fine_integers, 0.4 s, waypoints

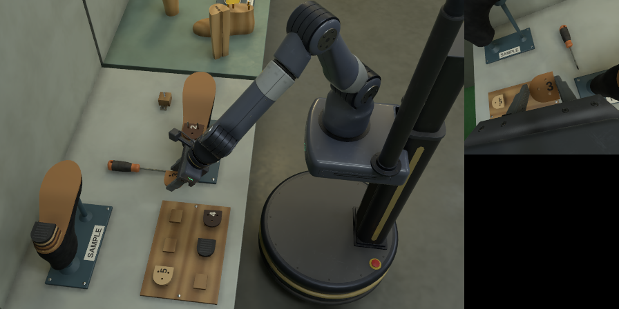R 540 326 980, 58 1 -81, 1 -100 0, 54. Base. Camera 291 1036 2067, 7 -60 -80, -99 -13 0
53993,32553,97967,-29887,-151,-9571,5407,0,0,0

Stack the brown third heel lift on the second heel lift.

53141,27611,105625,-29903,-148,-9577,4139,-1,-4,0
